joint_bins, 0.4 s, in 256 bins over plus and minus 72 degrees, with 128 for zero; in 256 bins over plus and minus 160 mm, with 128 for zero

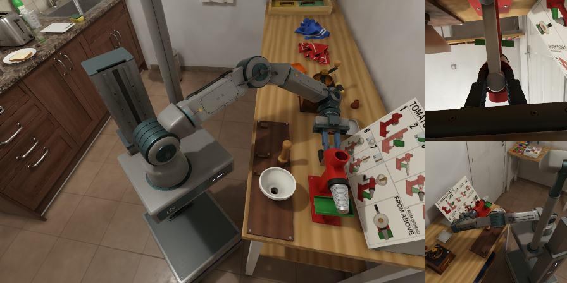R joints -91 74 -34 59 -32 95 125, 372 484 945, 65 -73 -22, 75 66 1, 25. Torso joints 530. Base. Camera 525 -89 1571, -55 34 -76, 60 80 -8

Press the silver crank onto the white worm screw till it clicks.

128 128 128 128 128 128 128 93 128 128 128 128
